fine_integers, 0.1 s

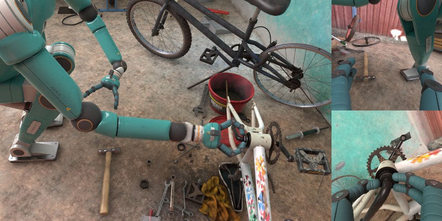R 822 -371 340, 97 -26 1, -22 -84 -50, 22, tips 0 -20 129, 12 18 131, -12 19 131. L 320 27 194, -41 -90 -13, -91 39 13, 126, tips 0 75 145, 12 -74 147, -12 -74 147. Camera 431 -850 1002, 15 69 -71, 99 -16 6
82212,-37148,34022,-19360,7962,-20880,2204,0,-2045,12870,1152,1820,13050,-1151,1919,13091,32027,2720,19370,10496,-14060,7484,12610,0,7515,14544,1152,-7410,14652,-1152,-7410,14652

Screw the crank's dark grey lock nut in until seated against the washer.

82282,-37223,34045,-20554,6654,-21793,708,0,-1549,12683,1152,1466,12918,-1151,1434,12892,32027,2717,19371,10496,-14060,7484,12610,0,7516,14543,1151,-7410,14652,-1151,-7410,14652
